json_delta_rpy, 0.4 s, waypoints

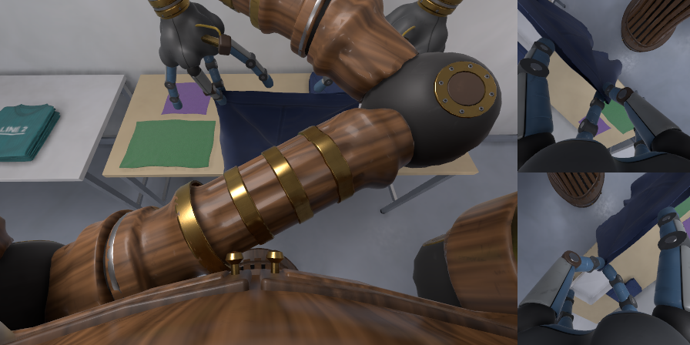R 498 -280 1346, 0 17 -99, 100 0 0, 0, tips 0 -11 173, 122 0 175, 1 9 172, -116 0 177. L 500 72 1355, 0 -26 -97, -100 0 0, 0, tips 0 11 183, 116 0 177, 0 -8 183, -116 0 177. Base. Camera 100 -7 1705, 47 -1 -88, -3 -100 0

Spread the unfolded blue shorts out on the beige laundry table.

{"right": {"position": {"x": 0.1, "y": -0.3, "z": 0.3}, "thumb": {"thumb_x": 0.0, "thumb_y": 18.0, "thumb_z": -13.0}, "index": {"index_x": 0.4, "index_y": 0.0, "index_z": -0.6}, "middle": {"middle_x": -0.9, "middle_y": -25.4, "middle_z": -19.8}, "ring": {"ring_x": -0.1, "ring_y": 0.0, "ring_z": -0.1}}, "left": {"position": {"x": 0.1, "y": 0.3, "z": 0.4}, "rotation": {"roll": 0.0, "pitch": 0.1, "yaw": 0.0}, "thumb": {"thumb_x": 0.0, "thumb_y": -38.8, "thumb_z": -27.7}, "index": {"index_x": -0.1, "index_y": 0.0, "index_z": 0.1}, "middle": {"middle_x": 0.1, "middle_y": 51.8, "middle_z": -40.7}, "ring": {"ring_x": 0.2, "ring_y": 0.0, "ring_z": 0.0}}, "base": {"forward": -0.1, "left": 0.0, "turn_left": 0.0}}
